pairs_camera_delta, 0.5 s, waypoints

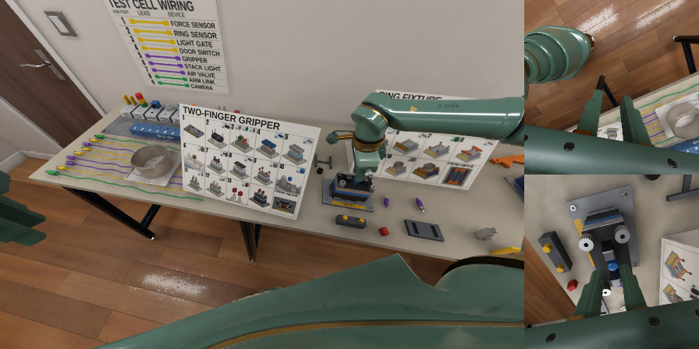R 297 -2 540, 24 62 74, 19 -78 59, 24. L -348 80 262, 0 61 79, -62 -62 48, 25. Base. Camera 553, 0 -61 -80

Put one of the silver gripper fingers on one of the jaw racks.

R: position x=-12 y=-27 z=+2 rotation rx=+4.7 ry=+4.6 rz=+12.9 grip=+4 | L: position x=+0 y=+0 z=+0 | base forward=+0 left=+0 turn_left=+0.0
